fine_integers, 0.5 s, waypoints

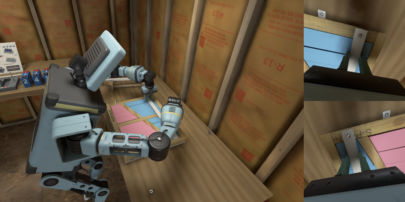R 569 -167 65, 0 0 -100, -100 -1 0, 27. L 565 175 64, 0 0 -100, 100 1 0, 27. Base. Camera 134 -809 843, 34 73 -59, 92 -39 4
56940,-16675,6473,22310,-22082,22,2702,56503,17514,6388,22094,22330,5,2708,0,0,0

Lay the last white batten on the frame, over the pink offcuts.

56943,-16684,6656,22300,-22103,14,4402,56513,17521,6599,22102,22336,11,4407,9,0,1
